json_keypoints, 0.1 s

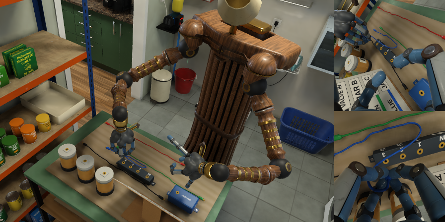R 693 -98 136, -1 11 -99, 72 69 7, 7, tips 0 -15 175, 12 0 174, 0 12 174, -15 0 174. L 582 194 254, -1 -83 -55, -100 -2 4, 27, tips 0 24 163, 146 0 157, 0 -23 163, -146 0 158. Base. Camera 1339 731 1364, -58 -50 -65, -71 69 11
{"right": {"points": [694.0, -110.5, 255.7, 682.9, -107.3, 135.5, 702.6, -88.2, 137.3], "thumb": [0.0, -15.4, 175.0], "index": [12.1, -0.3, 173.9], "middle": [-0.3, 11.7, 173.6], "ring": [-14.6, -0.2, 174.5]}, "left": {"points": [582.4, 293.9, 320.2, 558.1, 193.3, 255.0, 605.5, 194.2, 253.2], "thumb": [0.0, 23.8, 162.6], "index": [146.2, 0.2, 157.4], "middle": [0.3, -23.2, 162.6], "ring": [-146.0, 0.0, 157.6]}, "base": [0.0, 0.0, 0.000]}

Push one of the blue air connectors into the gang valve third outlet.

{"right": {"points": [693.2, -110.5, 248.0, 684.7, -104.7, 128.0, 699.0, -90.8, 129.4], "thumb": [-1.0, 3.6, 162.0], "index": [-13.0, -2.1, 155.9], "middle": [-1.2, -9.3, 159.5], "ring": [15.4, -3.2, 151.5]}, "left": {"points": [582.2, 294.0, 320.2, 557.8, 193.4, 255.0, 605.3, 194.3, 253.2], "thumb": [0.0, 24.5, 162.6], "index": [147.0, 0.2, 156.5], "middle": [0.4, -23.6, 162.5], "ring": [-145.9, 0.0, 158.2]}, "base": [0.1, 0.2, 0.000]}
